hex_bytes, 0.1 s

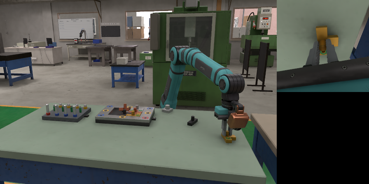R 388 448 966, 0 100 0, 100 0 9, 16. Camera 1331, 0 26 97, 100 1 0

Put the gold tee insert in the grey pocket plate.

7FE8027F7800800800E50
